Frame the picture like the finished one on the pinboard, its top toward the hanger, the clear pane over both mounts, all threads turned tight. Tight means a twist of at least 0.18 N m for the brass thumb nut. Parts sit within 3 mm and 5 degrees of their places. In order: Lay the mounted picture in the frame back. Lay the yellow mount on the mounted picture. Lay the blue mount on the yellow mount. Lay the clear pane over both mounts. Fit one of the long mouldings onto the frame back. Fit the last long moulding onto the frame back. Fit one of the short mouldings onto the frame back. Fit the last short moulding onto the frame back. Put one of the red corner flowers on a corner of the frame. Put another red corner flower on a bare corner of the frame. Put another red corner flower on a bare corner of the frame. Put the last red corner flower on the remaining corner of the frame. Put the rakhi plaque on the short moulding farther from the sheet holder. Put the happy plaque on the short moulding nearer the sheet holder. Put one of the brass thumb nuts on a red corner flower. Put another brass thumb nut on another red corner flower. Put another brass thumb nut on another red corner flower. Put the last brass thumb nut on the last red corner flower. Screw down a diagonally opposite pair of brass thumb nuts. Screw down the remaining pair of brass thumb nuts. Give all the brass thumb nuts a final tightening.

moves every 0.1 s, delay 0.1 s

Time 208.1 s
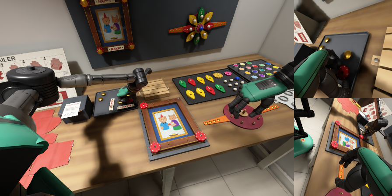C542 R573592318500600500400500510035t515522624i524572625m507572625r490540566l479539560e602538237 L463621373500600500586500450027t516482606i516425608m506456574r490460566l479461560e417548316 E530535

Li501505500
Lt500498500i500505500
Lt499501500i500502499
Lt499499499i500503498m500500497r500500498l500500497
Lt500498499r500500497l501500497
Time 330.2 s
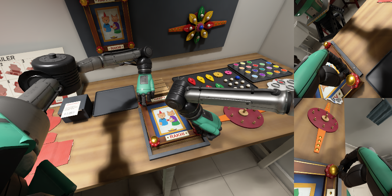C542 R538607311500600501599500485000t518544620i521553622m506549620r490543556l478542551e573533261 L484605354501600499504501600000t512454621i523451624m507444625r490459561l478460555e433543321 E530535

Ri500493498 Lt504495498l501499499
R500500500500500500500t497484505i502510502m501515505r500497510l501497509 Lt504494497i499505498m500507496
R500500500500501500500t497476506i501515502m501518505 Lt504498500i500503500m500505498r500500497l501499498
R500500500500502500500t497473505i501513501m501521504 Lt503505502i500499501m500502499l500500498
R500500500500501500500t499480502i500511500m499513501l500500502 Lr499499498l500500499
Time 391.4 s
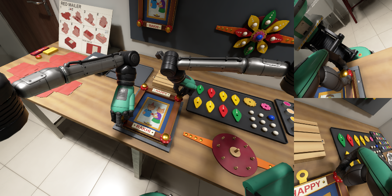C547 R539605349500600502592499539000t526545620i523554624m509560626r490543556l478542551e590538301 L476605314500600499511501599019t520471624i524440625m507434626r490457556l478458551e433543276 E481539

R500501494498500500500 L502500499501450500500t496509500i500488500r500501503e463505490
Rt493515493i498488495 L502500500501443500500t497507500i499489499m500496499r500502507l501502506
L500499500501440500500t499502500i499495500m499500500r500501504l500501503e447502480
Rm499483491 L500498499500440499500i500500501m500501500r500500504l500500503
L499498498500441499500m500501500r500500502l500500502e448498472
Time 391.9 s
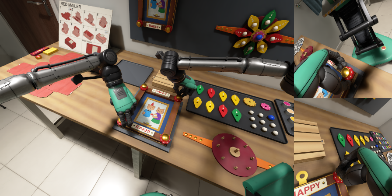C547 R539605349500600502592499539000t525545620i522554624m506559627r490543556l478542551e589538301 L477605315499600500435500576038t515479624i523426625m506427625r490459562l478460556e415545270 E481539

L500498499500445499500i500502500r500500502
L500498499501451499500
L500498499501464499500r500500501l501500501e476490482
Rt494516493 L500498498501481499500r500501501
hold
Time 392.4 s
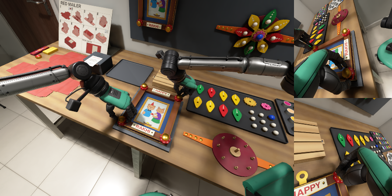C547 R539604349500600502592499539000t525545620i522554624m505559627r490543556l478542551e590537301 L477604315500600500400500501036t515479624i523429625m506428625r490459565l478460558e396542259 E481539

Ri498487495 Lr500501501l500501501
hold
hold
Rm500482491
L499499498
Rt493516492i498486494 L499499497
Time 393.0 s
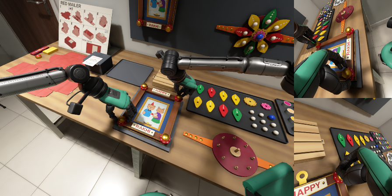C547 R539604349500600502592499539000t525546621i523554625m507558626r490543556l478542551e590537301 L477604315501600500400501495036t515479624i523429625m506428625r490460566l478461560e395542258 E481539

Rt493517492
R498502494
hold
Rm495483492
Lt500498500i500502500m500503500
L500498499500501500500t500496500i500504500m500505500
Rm495482491 L500498498500502501500i500504500
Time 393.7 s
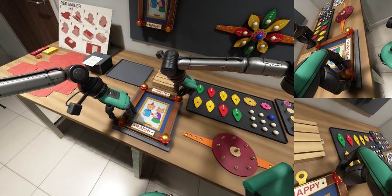C547 R539604349500600502592499539000t526545621i525554625m510557627r490543556l478542551e590537301 L477604314500600500400500496034t515478624i523430625m506429625r490460566l478461560e395542258 E481539

L501498498500503501500t500497500i500504500m500505500
L501499498500503500500t500497500i500504500m500505500
L500499499500503499500t500497500i500504500m500505500
L499499499500503500500t500497500i500505500m500505500
L500499499500503500500t500501500i500505500m500505500
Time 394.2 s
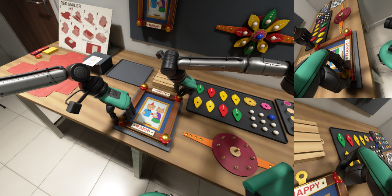C547 R539604349500600502592499539000t526545621i525554625m510557627r490543556l478542551e590537301 L477604314500600500400500500023t515474624i523435625m506436625r490460566l478461560e395542258 E481539

L500499499500503500500t500496499i500502499m500502499
L499499499500503500500t501484496i499506498m499506497r500499498l501499498
Ri495486494 L499499499500504500500t502473491i498510496m499510494r500500497
L499499499500510500500t502473490i498513495m499512494r500500497l501500497
L500499498500518500500t502474490i498514495m500513494r500500497l500500498
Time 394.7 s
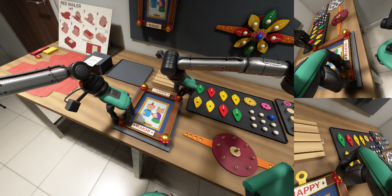C547 R539604349500600502592499539000t526545621i524554625m510557627r490543556l478542551e590537301 L477604314500600499400500506018t516471624i524437625m506439625r490460564l479460558e396543259 E481539

Ri498485494 L501499498500524500500t501478492i498513496m500512495r500500497l500500498
L501498498500526500500t498482494i498511496m501510496r500500497l500500498e519502513
Rt493518492 L500498497500528500500t496479493i498513496r500500497l501499498
Rm495482491 L500498496500530500500t494476491i498514495m500510495l501499498
L499499495500532500500t492474490i498516494r500499497l500499498
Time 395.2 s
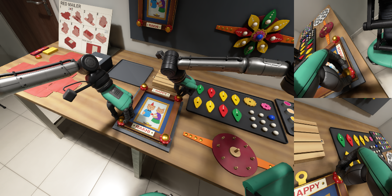C547 R539605349500600502592499539000t526545621i527553626m510557627r490543556l478542551e589538301 L477604315500600500409500542017t522470624i524436625m505441625r490460560l479460555e404545264 E481539

L499498495500532500500l500500498e527498515
Ri493485494 L499498495500531501500t488475491m501508496l500500498e526495514
Rm501482491 L498498495500529501500e525496512
Rt493518491 L498498495499527501500t485476490r499499499l500499499e524498510
Ri494484493 L497498496499525501500e522497508
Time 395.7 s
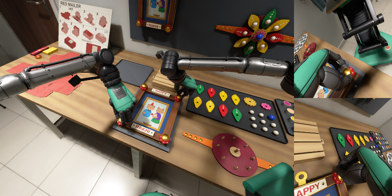C547 R539605349500600502592499539000t526546621i526554626m503555626r490543556l478542551e589537300 L477604314501600500444500583015t524469624i524436625m504443624r490459557l479459552e418544272 E481539

L497498496500517501500
L496498496t498475490m501505497r500498499
L494499497500502501500t512481494i498516496m500507497
Lt511491498i498514496
Lt511490497i498515495m499508497
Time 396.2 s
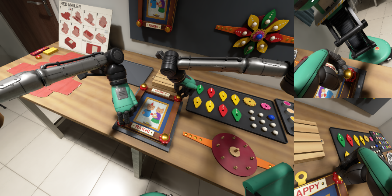C547 R539605349500600502592499539000t527546621i522553626m502555626r490543556l478542551e589538301 L477604314501600500461501592000t506453617i524439625m506446622r490457556l478458551e422544273 E481539

Rt493513494i498488495m503486492r500500501 Lt509494499i498511496m500505498r500500501
R497501494498498500500t493493502i501505500m504502498r500500503l500500502 L493500499500498501500t506511504i500497499m501491501r500501502l501502502
R497501494498496500500t489473504i502525501m503521500r500498508l501497505 L493500500500497501500t506528506i501484500m501478501r500502505l500501504
R497501494499496500500t488465504i502528500m503527500r500499506l501497507 L493501500500496501500t506533506i501479500m500475501r500502508l500502505
R498494494499495500500t487460504i500521499m502524500r500499503 L494494499501496501500t508538505i500480501m500480501l500501504
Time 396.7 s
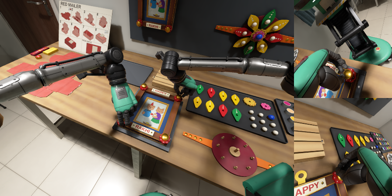C547 R539605349501600502591499541008t527544620i524568627m505566626r490541561l479540555e589538301 L477603314501600499460501591017t507463620i524431625m507431625r490459559l478460554e422544273 E481539

R498483492498494500500t485456502i500511499m501513499r500500502l500500504 L496482496500495501500t509530501i499489500m500489500r500501505l500500502
R506472492499485500500t491478498r500500502l500500502 L497469491500485501500t504510500r500500502l501500502
R515467489499467501500t499498499 L495467483500467500500t501498500e453485480
R521468485499453500500t502507501r500500502 L493467477501452500500r500500501l501501502e437484467
R522467483499447500500i500500499r500499501 L491467473500446500500t499496500l500500502e436483458
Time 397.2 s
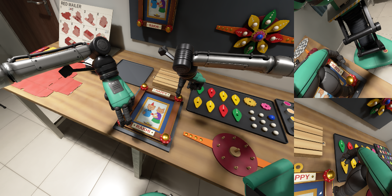C547 R544592345500600500568500574065t514505624i524584626m506585625r490541565l479539560e604534288 L474591308499600501427499568062t515493624i523415625m507415625r490460566l479461558e405538266 E481539

R519470484500450499500r500499501 L492470474499450499500e446484456
R517475488500457500500 L494475479499458499500e459484460
R512483492500471500500t500501500 L496483486500471499500e475488472
R507492497500486500500 L498492494500485499500
L499498499
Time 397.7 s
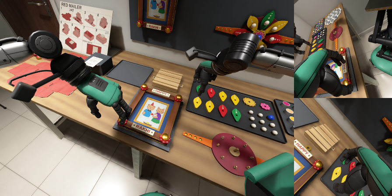C547 R551582340500600501513499599061t515509625i524584625m506585625r490540566l479539560e617536266 L472581300500600501401499514061t515491624i523415625m507415625r490460566l479461560e388533252 E481539

L500500501499500500500
R499500501500500500500
hold
hold
R500500499
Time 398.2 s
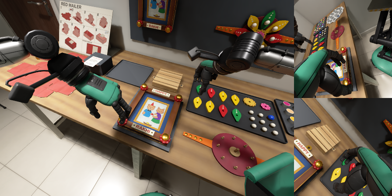C547 R551582340500600501512499599061t515509625i524584625m506585625r490540566l479539560e618536265 L472581300500600500401500513061t515491624i523415625m507415625r490460566l479461560e387532250 E481539

L500501501
hold
hold
hold
R487502506500496500500t500502500i500497500m500497500 L514502499500491500500t500497500i500502500m500503500
R473504513500491500500t500508500i500491500m500492500 L529506499500481500500t500492500i500508500m500508500
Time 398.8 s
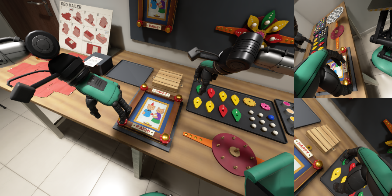C547 R551582340500600501512499599061t515509625i524584625m506585625r490540566l479539560e618536265 L472581300500600500401500513061t515491624i523415625m507415625r490460566l479461560e387532250 E481539

R459507520499487500500t500511500i500488500m500488500 L544509498500472500500t500488500i500512500m500512500e510484511
R453508523500485500500t500510500i500495500m500493500 L551510498501466500500t500497500i500501500m500501500e520475518
R451508523500485500500t500503500i500496500m500495500 L554509497501465500500i500501500m500501500
R454506521501485500500t500503500 L552508496501467500500t500498500i500504500m500503500e534477526
R454507521500485501500t500505499i499496500m500496499l500500499e472494534 L551510495500468500500i500505500e539496530
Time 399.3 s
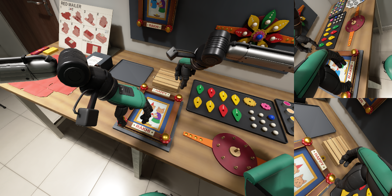C547 R532585349501600500491500600039t515520625i524574625m506574625r490540566l479539560e609533282 L492585299499600500406499467047t515484624i523422626m507422625r490460566l479461560e395524257 E481539

R450508524500484501500t500502500i500499500m500499500l501500500 L554511496500465499500t500495500i500504500m500504500e546515534
R445508527501483500500 L553513497501465499500t500494499i500504499m500503499r500500499e552519533
R443510527501482500500 L538519499502475499500t499500500i500501500m500501500
R449511524501484501500 L519521500502487499500t500497500i500502500m500502500
R466518515500489501500 L505515500t500501500i500499500m500499500
